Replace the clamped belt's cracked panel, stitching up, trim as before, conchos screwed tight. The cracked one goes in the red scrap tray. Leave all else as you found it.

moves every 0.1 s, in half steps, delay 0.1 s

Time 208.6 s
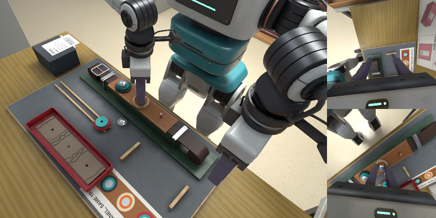C553 R493627356500600500507500400026e446551415 L540603293500600500433500426074e610560309

R500500500500504500512
hold
hold
hold
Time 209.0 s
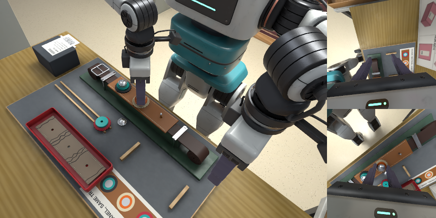C553 R493627356500600500505500400038e446551415 L540603293500600500433500426074e609559309

R500498500
R500486500
R498474499500498500522
R495472497500486500500
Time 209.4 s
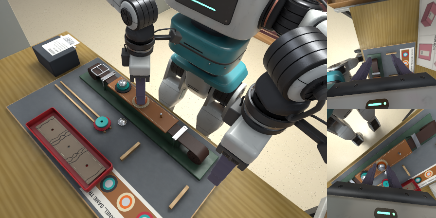C553 R493625356500600500505500400048e446551415 L540603293500600500433500426074e610559309

R487476494500476500500
R469486489500468500500
R454494479500466500500
R446500477500464500500
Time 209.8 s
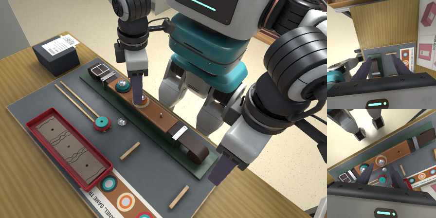C553 R488621354500600500524499403060e445550416 L540603293500600500433500426074e610559309

R446502477500464500500
R446500477502464501500
R448500478502464501500
R450502479499464502500
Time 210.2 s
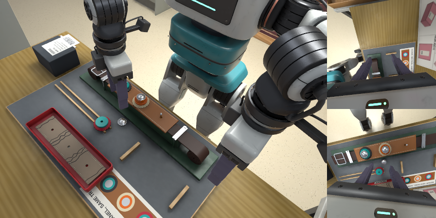C553 R476621349501600501549500413060e443553417 L540603293500600500433500426074e610559309

R450506479499464502500
R456514480500466500500
R464528483500468500500
R472556488499480502500
